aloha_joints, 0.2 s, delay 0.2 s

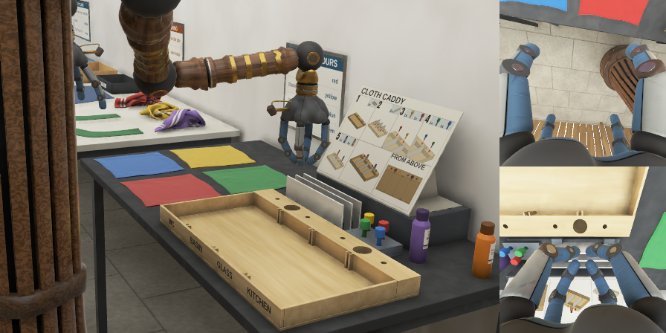R joints -46 58 82 95 -58 -99 -61, 699 -254 1010, 0 0 -100, 96 29 0, 22, tips 0 -21 179, 21 0 179, 0 21 179, -21 0 179. L joints 89 69 -92 131 73 -102 156, 465 426 1110, 0 0 -100, 42 -91 0, 195, tips 0 110 179, 110 0 179, 0 -110 179, -110 0 179. Torso joints 504. Base. Camera -902 -1104 1521, 81 52 -29, 55 -84 3
[1.560, 1.209, -1.609, 2.293, 1.270, -1.778, 2.716, 1.00, 0.000, 0.110, 0.179, 0.110, 0.000, 0.179, 0.000, -0.110, 0.179, -0.110, 0.000, 0.179, -0.801, 1.012, 1.435, 1.660, -1.013, -1.732, -1.069, 0.12, 0.000, -0.021, 0.179, 0.021, 0.000, 0.179, 0.000, 0.021, 0.179, -0.021, 0.000, 0.179, 0.504, 0.000, 0.000, 0.000]

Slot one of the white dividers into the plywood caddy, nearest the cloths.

[1.560, 1.208, -1.610, 2.293, 1.269, -1.777, 2.715, 1.00, 0.000, 0.110, 0.179, 0.110, 0.000, 0.179, 0.000, -0.110, 0.179, -0.110, 0.000, 0.179, -0.825, 0.989, 1.444, 1.678, -0.977, -1.685, -1.060, 0.13, 0.000, -0.023, 0.179, 0.022, 0.000, 0.179, 0.000, 0.022, 0.179, -0.022, 0.000, 0.179, 0.504, 0.000, 0.000, 0.000]
